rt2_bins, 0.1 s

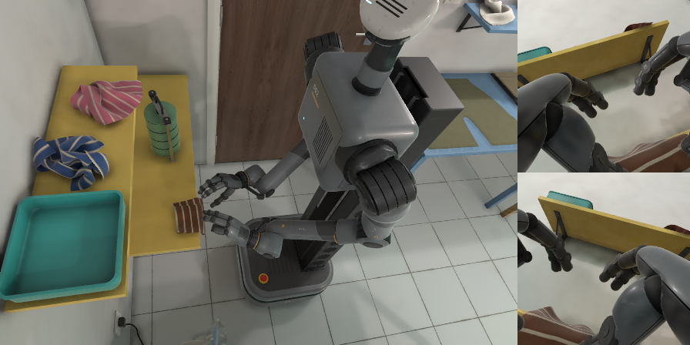R 397 -41 41, 83 46 -33, 37 0 93, 78, tips 17 -1 123, 28 94 124, 6 94 125, -13 40 67. L 397 44 38, 83 -44 -33, -37 0 -93, 78, tips 16 1 124, 28 -94 125, 6 -94 125, -13 -40 67. Base. Camera 456 503 1026, -21 -53 -82, -97 18 14

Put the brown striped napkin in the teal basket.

0 127 128 124 127 118 128 48 128 128 128 128 128 128 128 128 128 128 128 128 127 128 125 128 119 129 47 128 128 128 128 128 128 128 128 128 128 128 128 128 128 128
